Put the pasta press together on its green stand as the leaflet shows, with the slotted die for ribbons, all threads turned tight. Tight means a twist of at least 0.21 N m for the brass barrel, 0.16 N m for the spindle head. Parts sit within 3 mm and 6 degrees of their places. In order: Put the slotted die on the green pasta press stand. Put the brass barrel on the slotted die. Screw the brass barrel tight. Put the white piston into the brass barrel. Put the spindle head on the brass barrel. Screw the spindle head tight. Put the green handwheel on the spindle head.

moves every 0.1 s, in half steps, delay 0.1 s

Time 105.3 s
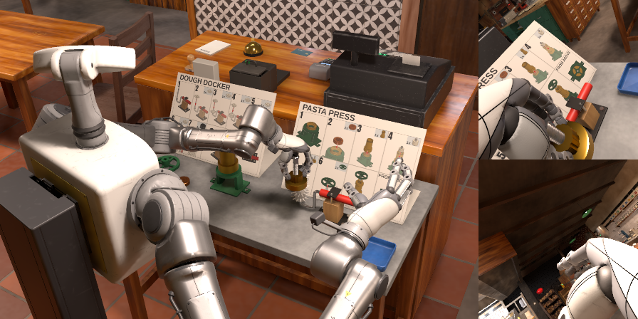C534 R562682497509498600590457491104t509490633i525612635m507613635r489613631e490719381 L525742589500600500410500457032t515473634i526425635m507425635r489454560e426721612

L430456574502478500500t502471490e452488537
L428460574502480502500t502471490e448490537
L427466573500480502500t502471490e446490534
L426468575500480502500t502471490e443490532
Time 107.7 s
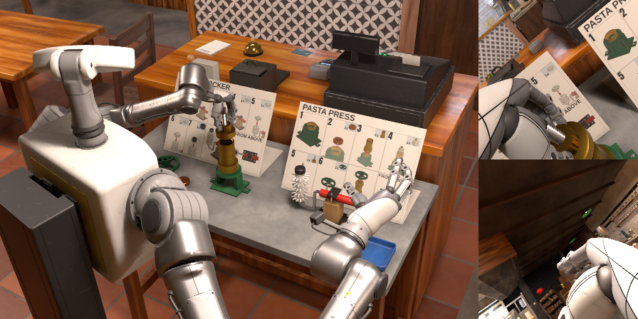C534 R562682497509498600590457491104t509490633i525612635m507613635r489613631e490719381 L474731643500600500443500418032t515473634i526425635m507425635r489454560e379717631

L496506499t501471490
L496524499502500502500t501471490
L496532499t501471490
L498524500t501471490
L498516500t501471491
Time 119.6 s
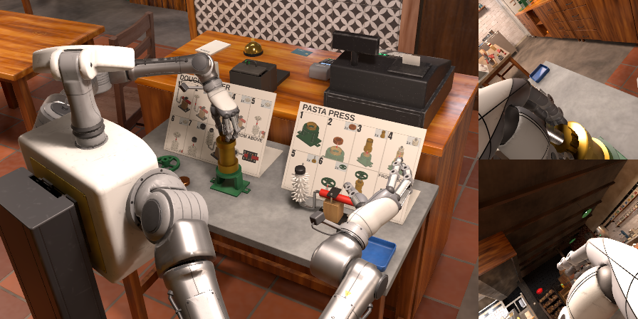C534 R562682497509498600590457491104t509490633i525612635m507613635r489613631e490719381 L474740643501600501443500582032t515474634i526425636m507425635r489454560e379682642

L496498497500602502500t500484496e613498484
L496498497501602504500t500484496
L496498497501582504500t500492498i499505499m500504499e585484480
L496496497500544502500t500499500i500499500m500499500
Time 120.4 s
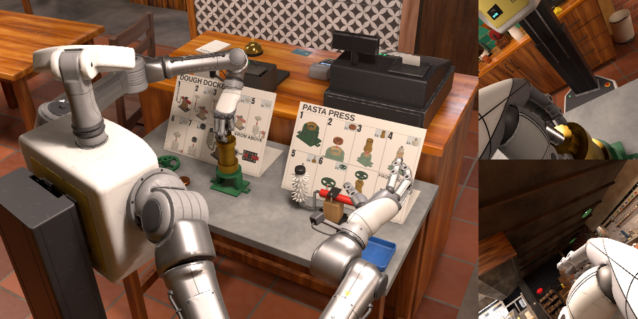C534 R562682497509498600590457491104t509490633i525612635m507613635r489613631e490718381 L474740643501600500533500594036t514476634i526424635m507424635r489454560e406681638

L496500499500408500500t499504500i500495500m500495500r500500501e419500519
L494498501500398498500t499506500i500494500m500494500r500502505
L494498501498396498500r500501506
L496498499499396496500t500502500m500497500r500501506e398490509
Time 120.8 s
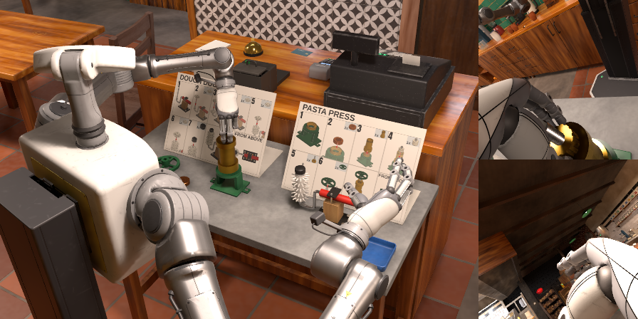C534 R562682497509498600590457491104t509490633i525612635m507613635r489613631e490718381 L475740643499600501476499597044t514480634i526420635m507420635r489454562e391680641

Re504502503 L496498499501396496500r500501506
L496498499501396496500r500501505
L496500499499400496500
L498496498499406496500
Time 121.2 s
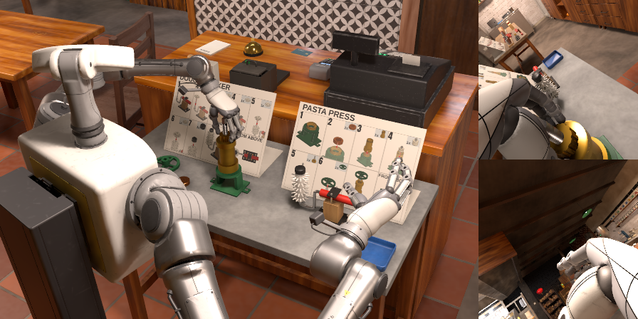C534 R562682497509498600590457491104t509490633i525612635m507613635r489613631e490718381 L474741643498600501416498554049t513482634i526417635m507417635r489456570e371677642

L499498494501410496500e459534492
L499498494501406496500e472578488
L496500497501398496500
L498500500503396496500
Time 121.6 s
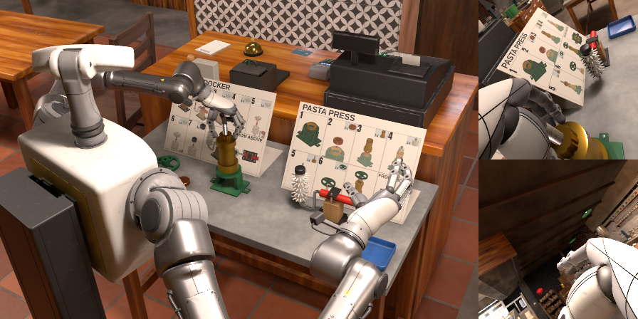C534 R562682497509498600590457491104t509490633i525612635m507613635r489613631e490718381 L474740643498600500401498489049t513482634i526417635m507417635r489456571e362682640

L500498498502398498500
L500498498502396498500
L500498498502396500500t500497500i500503500m500503500e587546495
L500498500502396500500t501494500i500506500m500506500
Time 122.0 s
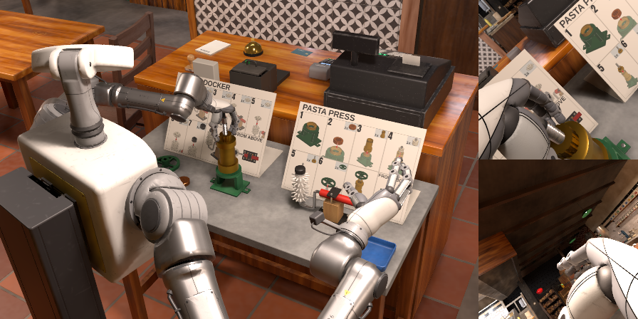C534 R562682497509498600590457491104t509490633i525612635m507613635r489613631e490718381 L474740643500600499435499424049t513482634i526417635m507417635r489456571e369695639

L498498500504410503500t501491500i500509500m500509500
L498498498504448503500t502489500i500510500m500510500
Lt500501500i500505500m500505500
Lt500498499i499501499m500501499
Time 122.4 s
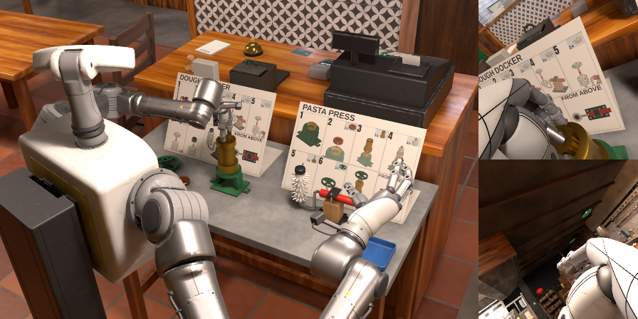C534 R562682497509498600590457491104t509490633i525612635m507613635r489613631e490718381 L474740643501600500489500401035t514476635i526425636m507425636r489456571e385702637

Lt501491498i499504499m500504498r500500499
Lt501483496i499507498m500506497r500500497
Lt501482496i499509498m500508497
L496498499500512500500t501482496i498510498m500509498r500500497e491488504
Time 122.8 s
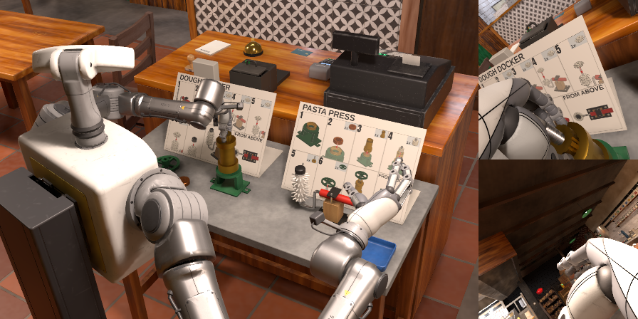C534 R562682497509498600590457491104t509490633i525612635m507613635r489613631e490718381 L474740643500600500490500400033t514475634i526425635m507425635r489456570e385702637

L498498500500550500500t501483496r500500497
L498498500498584500500t501483496r500500497
L496498499498600500500t501482496i499509498r500500497
L496498499498604498500t501482496r500499497e413452507
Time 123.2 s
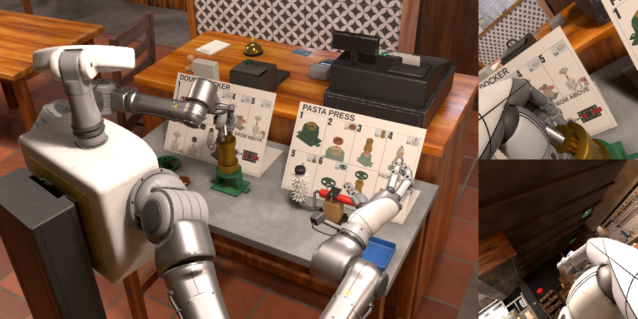C534 R562682497509498600590457491104t509490633i525612635m507613635r489613631e490718381 L474740643499600500459500409033t514475634i525426636m507426636r489456566e377698639

L496498499498604498500t501483496r500499497
L496498497498602498500t501483496m499508497r500499497
L496498497498602498500t501483496
L496500499498602498500t501483496r500499498
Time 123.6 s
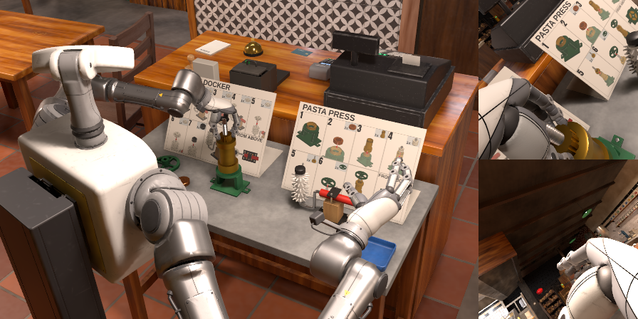C534 R562682497509498600590457491104t509490633i525612635m507613635r489613631e490719381 L474740643499600501408499462033t514474634i526426636m507426636r489455562e363687640

L496500501498600500500t501483496
L496498501498598500500t501483496
L498498500498600500500t501483496r500499500
L498498500498602500500t500483496
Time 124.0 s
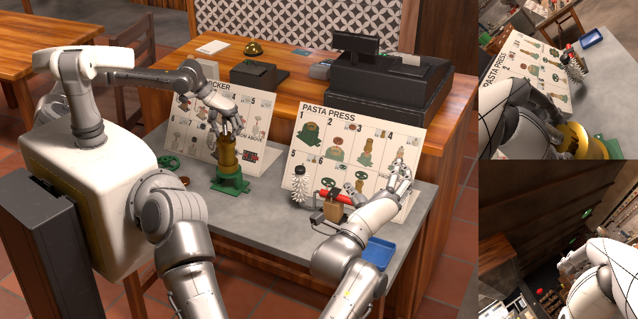C534 R562682497509498600590457491104t509490633i525612635m507613635r489613631e490719381 L474741643499600501406499533032t515474634i526425636m506425635r489454560e365678641

L498498500498604502500t500483496
L498498498498604502500t500484496
L498498498500604502500t500484496
L496498497500604502500t500484496e613500485
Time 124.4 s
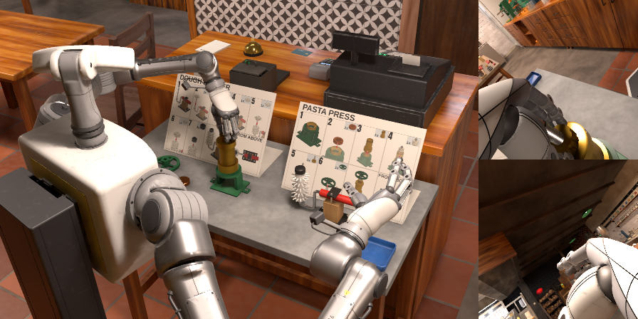C534 R562682497509498600590457491104t509490633i525612635m507613635r489613631e490719381 L474741643501600500453500588032t515474634i526425636m506425635r489453560e383683642

L496498497502602502500t500484496
L496498497502592502500t500488497i499507498m500506498e596486480
L496498497501558504500t500496500i500502500m500502500
L496498499502524502500t500499500i500499500m500499500
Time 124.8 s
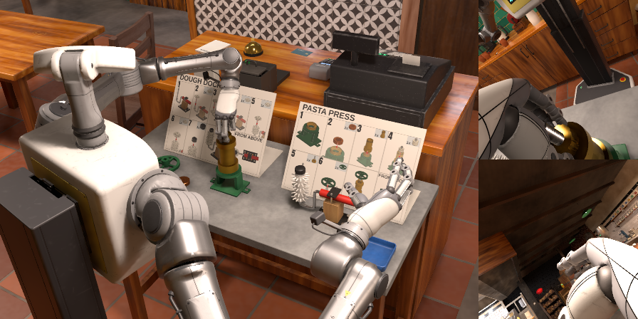C534 R562682497509498600590457491104t509490633i525612635m507613635r489613631e490719381 L474741643501600500523500597033t514475634i526426636m506426635r489453560e402682639

L496498499t500500499i500499500
L496498499500490502500t500500499i500498500m500498500
L498498500500452502500
L498498500500418500500t500502500i500496500m500496500e433498517
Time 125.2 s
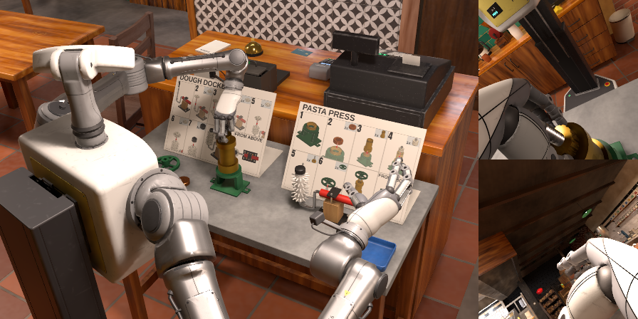C534 R562682497509498600590457491104t509490633i525612635m507613635r489613631e490718381 L474741643500600500530500595036t514477634i526424636m506424635r489453560e405681638

L494498501500400498500t499506500i500493500m500493500r500502504
L492498500500398498500r500503507
L494498499500396498500t499503500m501496500r500503507e398494511
L498498500499396496500r500501506
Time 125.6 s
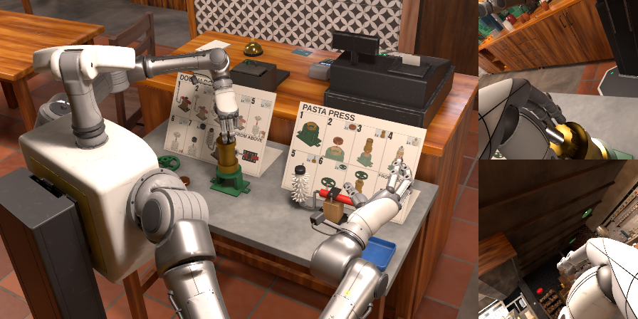C534 R562682497509498600590457491104t509490633i525612635m507613635r489613631e490718380 L474741643498600501465498594047t513481634i526418636m506418636r489455564e388681641

L498498500499396496500r500500504e406474502
L496500499501398496500r500500503
L496498497501404496500
L497498493501410496500e451520492
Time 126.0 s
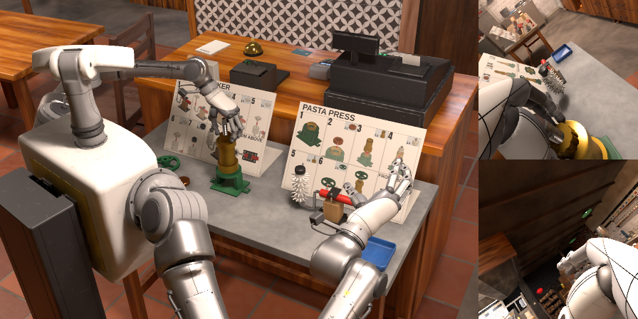C534 R562682497509498600590457491104t509490633i525612635m507613635r489613631e490718381 L474741643498600501411498545049t513482634i526417636m507417636r489456570e369675642

L499498494501408496500e465572489
L498498498501400496500
L498500500503396496500
L500496498503396496500
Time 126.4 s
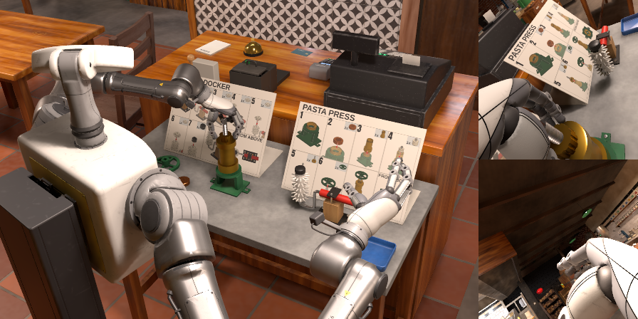C534 R562682497509498600590457491104t509490633i525612635m507613635r489613631e490718381 L474741643498600499403498478049t513482634i526417636m507417636r489457571e362685640

L501498496502398498500
L500498498502398500500i500502500m500501500
L500498500504396501500t501496501i500506500m500505500
L500498500504400501500t501492501i500509500m500508500
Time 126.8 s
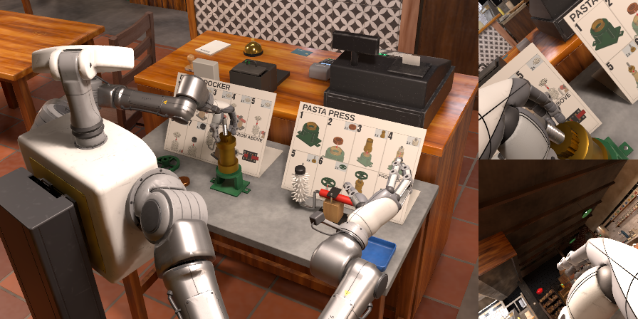C534 R562682497509498600590457491104t509490633i525612635m507613635r489613631e490719381 L474741643500600498444499417049t513482634i526417636m507417636r489457571e371696639

L498498498504432503500t502490501i500510500m500511500
L498498498502472502500t501493500m500506500
Lt500500499i500501499
Lt501492498i499504499m500503499
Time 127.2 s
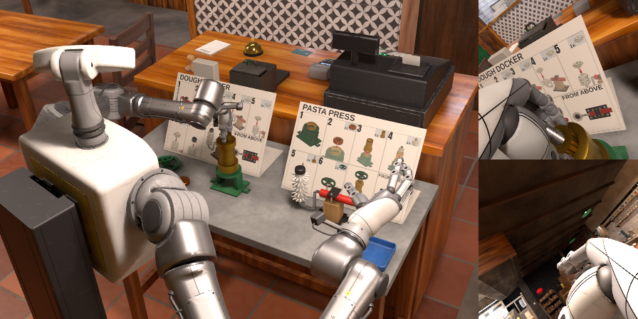C534 R562682497509498600590457491104t509490633i525612635m507613635r489613631e490719381 L474741643500600500490500400035t514476635i526425636m507425636r489457571e385703637

Lt501485496i498508498m500506497r500500497
Lt502480495i498511497m499509496
L496498497500502500500t502479495i498511497m499510496r500500497
L496498499500532500500t503470491i498516496m499514495r500500497e470480508
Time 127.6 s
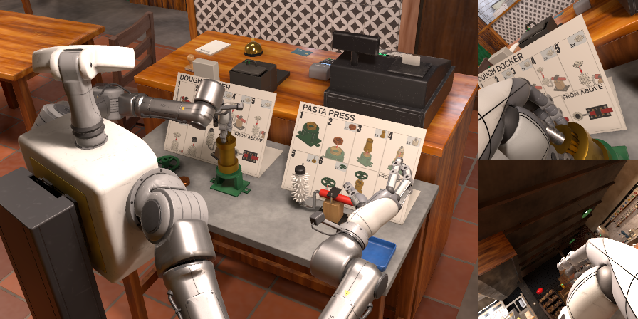C534 R562682497509498600590457491104t509490633i525612635m507613635r489613631e490718381 L474741643500600500490500401033t514474634i526425636m507425635r489457569e385703637

L498498500500572500500t503468489i498518495m500516494r500500497
L496498499500598500500t503467489r500500497
L496498499500604500500t503467489r500499497
L496498499498604498500t503468489r500499497e424452505
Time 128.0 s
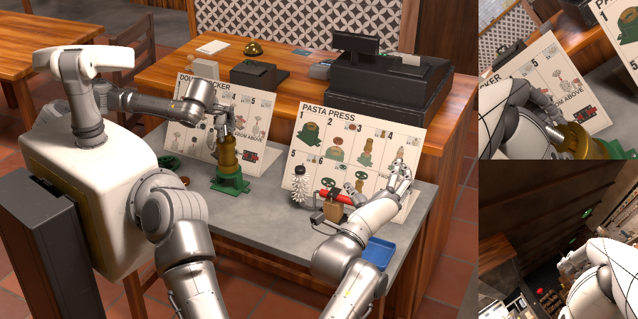C534 R562682497509498600590457491104t509490633i525612635m507613635r489613631e490718381 L474741643499600500449500414031t515473634i526426636m507426635r489457565e374697639

L496498499498602498500t503467489r500499497
L496498497498602498500t503467489r500499498
L496498499498602498500t503468489
L496498499498602500500t503468489r500499499
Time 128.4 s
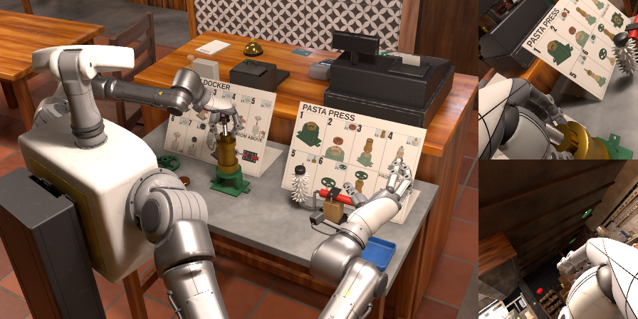C534 R562682497509498600590457491104t509490633i525612635m507613635r489613631e490718381 L474741643499600501404499472031t515473634i526426636m507426635r489455562e362687640

L496498499498598500500t503468489r499499499
L498498500498598500500t503468489
L496498499498602500500t503468489
L496498499498604500500t503468489
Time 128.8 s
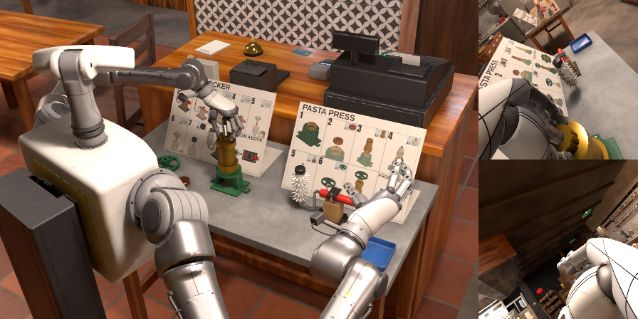C534 R562682497509498600590457491104t509490633i525612635m507613635r489613631e490719381 L474741643499600501410499543031t515473634i527426636m507426635r489454560e367679642

L496498497498604502500t503468489
L496498497500604502500t503468489i497518495
L496498497500604502500t503468489
L496498497500604502500t503468489e614498482
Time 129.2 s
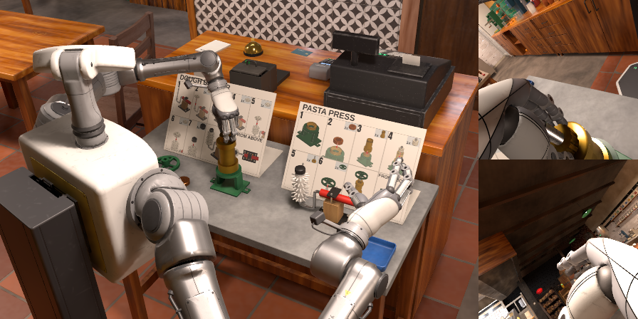C534 R562682497509498600590457491104t509490633i525612635m507613635r489613631e490719381 L474741643501600500454500589031t515473634i526426636m507426635r488454560e386683641

L496498497502602502500t502471490i497516495m499514494e606484480
L496496497502572502500t501486497i499507498m500506498
L496496499502534502500t500499500i501500500m501500500
Lt500500499i500499500m501499500
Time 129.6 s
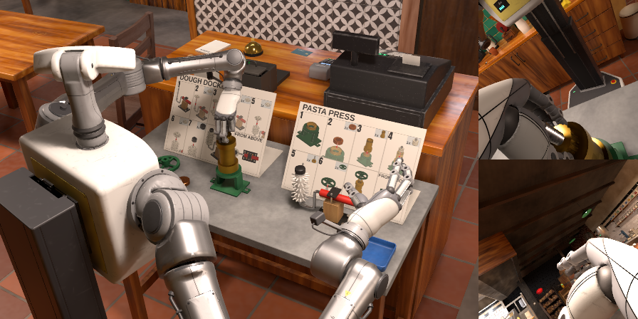C534 R562682497509498600590457491104t509490633i525612635m507613635r489613631e490719381 L474741643501600500529500596032t515474634i526426636m506426635r488454560e404682638

L496498499500498502500t500500499i500499500m500499500
L496498499500468502500i500499500m500499500
L496498499500430500500t500501500i500498500m500498500e444496515
L496498501500404498500t499504500i500495500m500495500r500501502
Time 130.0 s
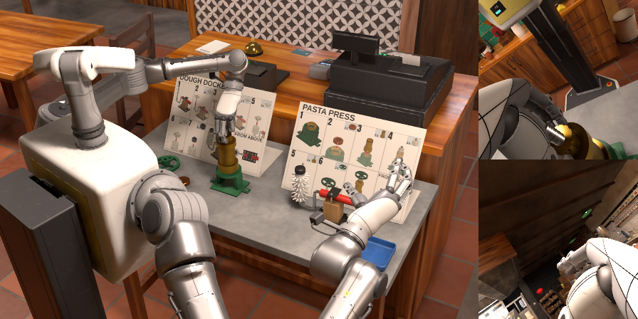C534 R562682497509498600590457491104t509490633i525612635m507613635r489613631e490719381 L475741643499600500525500597036t514477634i526424636m507424635r488454560e404682638

L494498501500396498500t499507500i499492500m500492500r500501505
L494498499500396498500t499505500i499494500m500494500r501501506e398496513
L496498499498396498500t500502500m500497500r501501506
L498498500499396496500r500501505e402476503
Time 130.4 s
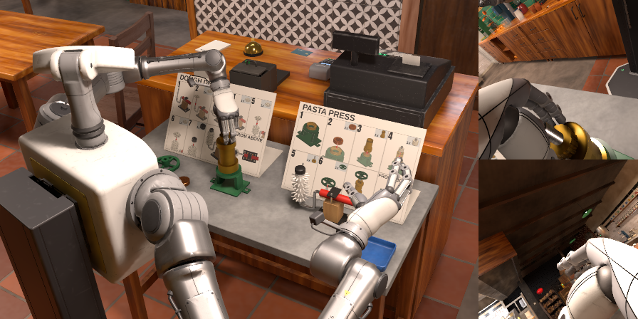C534 R562681497509498600590457491104t509490633i525612635m507613635r489613631e490718381 L474741643498600501455498589049t513482634i526417636m507417635r489455565e384681642

L498500500501396496500r500501504
L496498499501402496500r500501503
L497498495499408496500e446502494
Re502502502 L497498493501410496500e457538492
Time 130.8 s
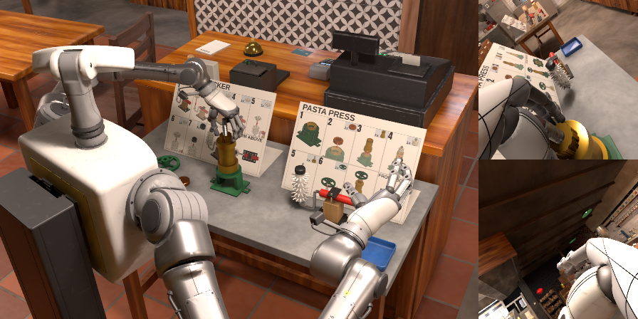C534 R562682497509498600590457491104t509490633i525612635m507613635r489613631e490718381 L474741643498600501406497535050t513482634i525416636m507416635r489456570e367675642

L499498496501406496500
L499500496501402496500
L501496496503400496500
L500498498504398499500
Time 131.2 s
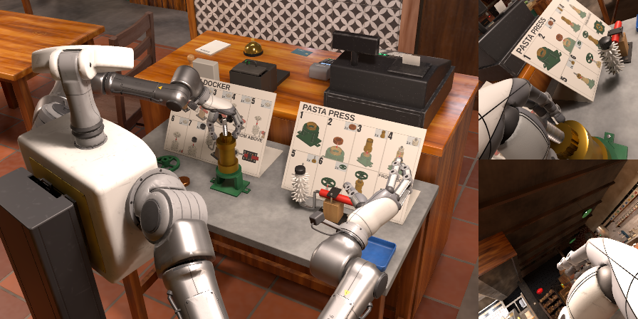C534 R562681497509498600590457491104t509490633i525612635m507613635r489613631e490718381 L474741643498600499405498468050t513482634i525416636m507416635r489457571e362684640

L500498498502398498500
L500498498502398498500t500498501i500503500m500503500
L500498498502396500500t501494501i500507500m500507500e600540491
L498498498504412503500t501491500i500510500m500510500
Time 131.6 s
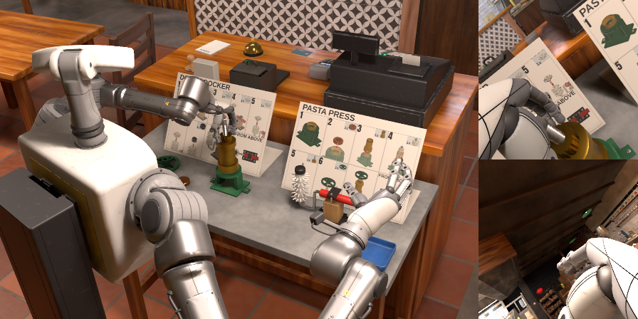C534 R562682497509498600590457491104t509490633i525612635m507613635r489613631e490718381 L474741643501600499452499412049t513482634i525417636m507417635r489457571e373695639

L498498498504452503500t502489500m500511500
Lt501495500i500506500m500505500
Lt501492498i499505498m499504498
Lt502479494i499511497m499509496r500500497
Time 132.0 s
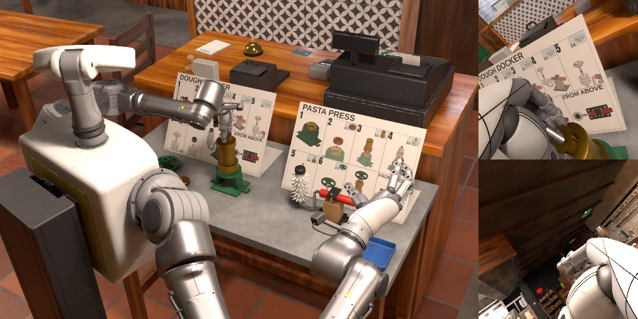C534 R562682497509498600590457491104t509490633i525612635m507613635r489613631e490718381 L474741643500600500491500400034t514476635i526425636m507425636r489457571e385699638

Lt503468489i498516495m499515493
Lt503468489i498517495r500500497
L498496500500516500500t503468489i498518495m500516494r500500497
L498498500500558500500t503468489r500500497
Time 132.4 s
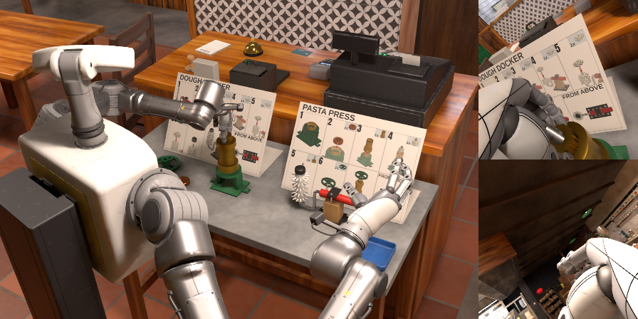C534 R562682497509498600590457491104t509490633i525612635m507613635r489613631e490718381 L474741643500600500490500400031t515473634i526426635m507426635r489457568e385699638

L498498500498594500500t503468489r500500497
L496498499498608500500t503468489m499516494r500499497e404452510
L496498499498610498500t503468489r500499497
L496498497498610498500t503468489r500499497
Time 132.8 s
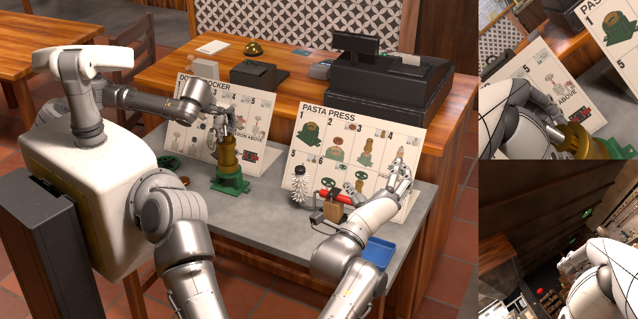C534 R562681497509498600590457491104t509490633i525612635m507613635r489613631e490718381 L474741643499600500438499422031t515473634i527426635m507426635r489456564e371693640

L496498497498608498500t503468489
L498498498498600498500t503468489i497518495r500499498e489434506
Re502504502 L496498499498594500500t503468489
L496498499498590500500t503468489r500498499
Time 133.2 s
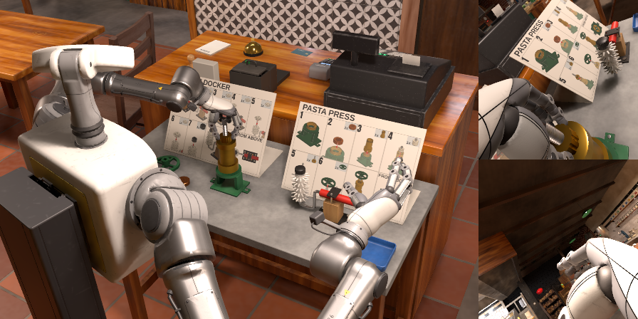C534 R562682497509498600590457491104t509490633i525612635m507613635r489613631e490718381 L474741643499600501401499488031t515473634i527426635m507426635r489455561e362681641

L498498500498590500500t503468489
L498498500498594502500t503468489
L496498499498604502500t503468489
L496498497498598500500t503468489e586518500
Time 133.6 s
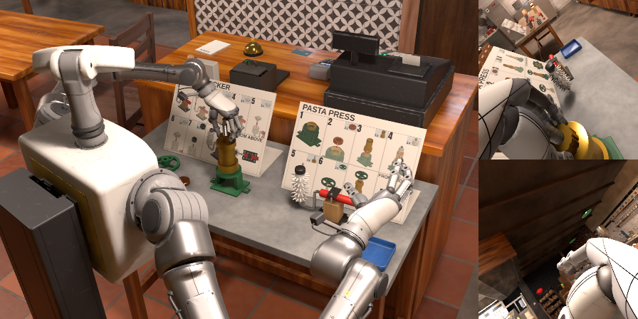C534 R562682497509498600590457491104t509490633i525612635m507613635r489613631e490718381 L474741643500600501415499552031t515473634i527426636m507426635r489453560e370677642

L496498497498576502500t503468489
L496496497500560502500t503468489
L496498499500498500500t503468489
L496498499t503468489
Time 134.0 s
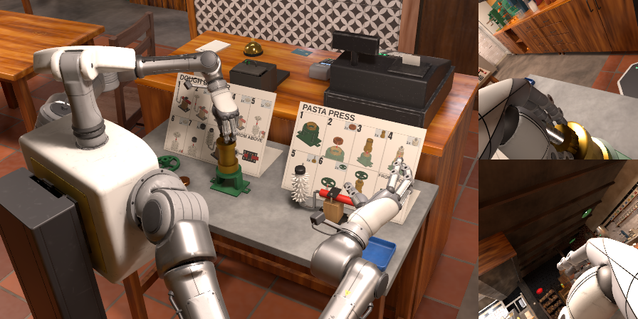C534 R562682497509498600590457491104t509490633i525612635m507613635r489613631e490719381 L474741643501600500458500591031t515473634i526426636m506426635r489453560e384680642

Lt503468488
Lt503468489
Lt503468489
Lt503468489
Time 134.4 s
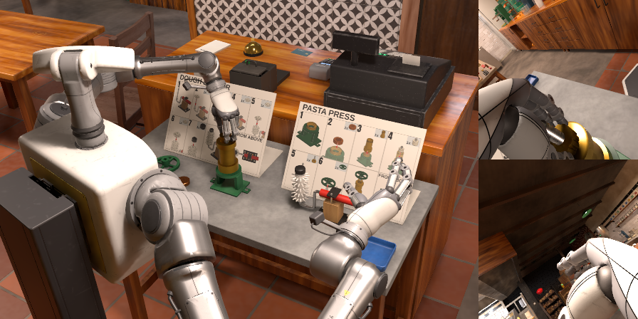C534 R562682497509498600590457491104t509490633i525612635m507613635r489613631e490719381 L475741643501600500449500586031t515474634i527427636m507426635r489453560e382680642

L496498499500514500500t503468488
L496498499500536500500t503468488
L496498499500552500500t503468489i496518494e554500494
L496498499500556500500t502468489
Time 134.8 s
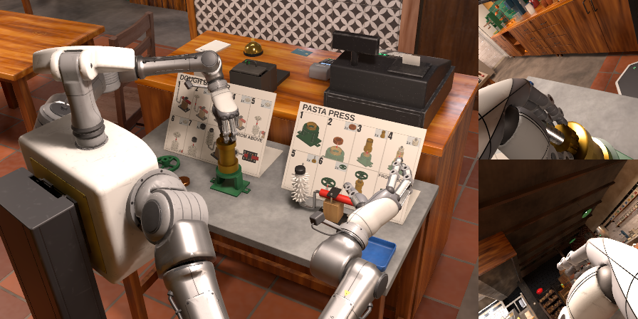C534 R562682497509498600590457491104t509490633i525612635m507613635r489613631e490719381 L474741643501600500459500591031t515473634i526426636m506426635r489453560e385681642

L496498497500558500500t502468489m501515494
L492498498502560500500t502469489i498520494m501513495
L490496498502560502500t502468489i499521494
L486496499502560502500t502469490m501510496
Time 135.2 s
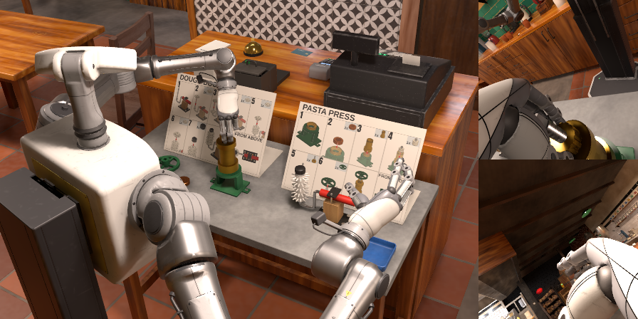C534 R563682497509498600590457491104t509490633i525612635m507613635r489613631e490719381 L476742643502600500499500600029t515473634i524424636m506430635r489453560e397681640

L485498501502560502500t501469489m501508496e556492485
L487498502502560502500t501469489m501509496e552476484
L485498503502542502500t501469489e541476490
L485498505502520502500t501469489m501507497
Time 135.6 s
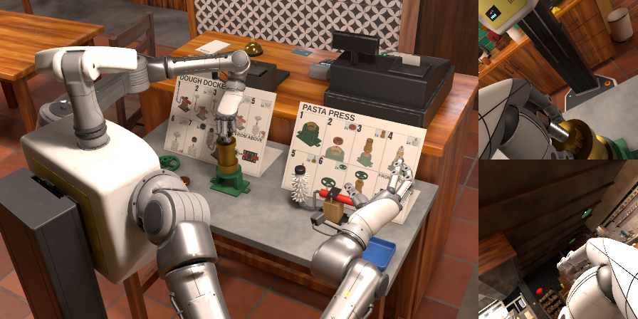C534 R562682496509498600590457491104t509490633i525612635m507613635r489613631e489719381 L476741642502600499539500592028t515472634i524425636m506432634r489453560e408679637

Lt503469489i499519494m500509495
Lt503469489
L494498501500500500500t503469490m500509496
Lt503469489i500519495
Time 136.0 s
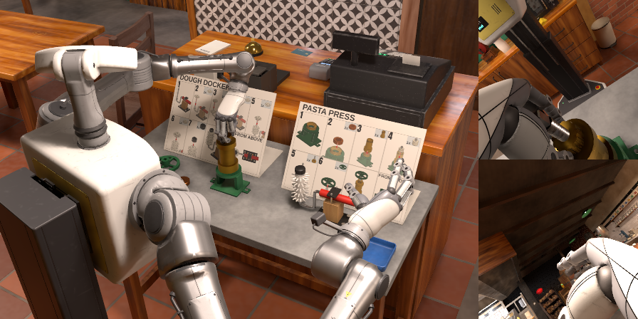C534 R562682497509498600590457491104t509490633i525612635m507613635r489613631e489719381 L476741642502600499546500589027t515472634i524424636m506433634r489453560e409678637

Lt503470489
Lt503470489m500507496
Lt503470489
L496498499500500500500t503470489i499520494
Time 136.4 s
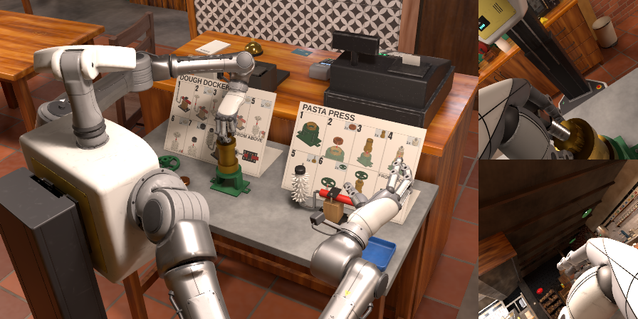C534 R562682497509498600590457491104t509490633i525612635m507613635r489613631e490719381 L477741642502600498546500589026t515471634i525424636m506434633r489453560e410678637

Lt503470489m500506497
Lt503471489m500505498
Lt503469489i497523494m500506499
L496498499500500500500t504469489
